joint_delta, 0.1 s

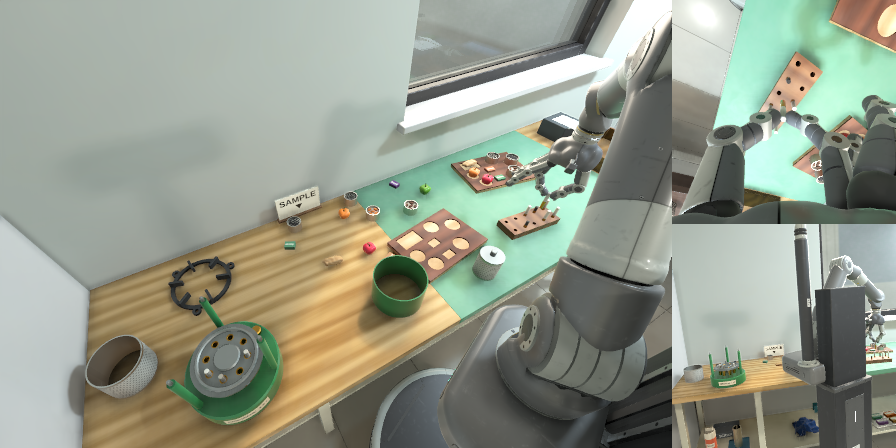R joints 71 33 -9 92 -10 66 -104, 192 -574 162, 2 0 -100, 100 6 2, 4, tips 0 -16 176, 30 107 170, 0 12 178, -30 107 171. Torso joints 736. Camera 184 353 767, 48 -50 -72, -74 -67 -4

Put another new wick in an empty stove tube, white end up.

R471453497502472553514496t500511496i500492504m500483492r500502499
